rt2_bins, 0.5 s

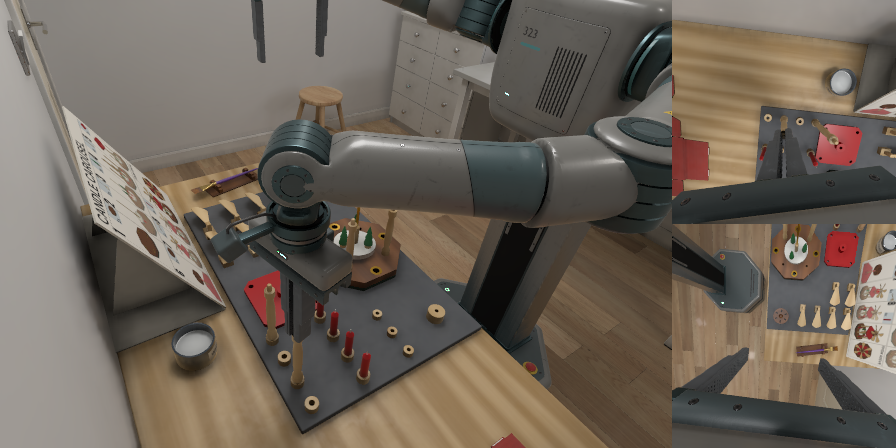R 525 -360 344, 0 0 -100, 100 -6 0, 128. L 787 177 153, 0 0 -100, 27 -96 0, 7. Base. Camera 952 495 622, -44 -65 -62, -85 52 6

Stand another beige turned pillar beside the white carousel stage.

0 128 128 128 128 128 128 0 127 127 144 128 128 128 254 128 128 128
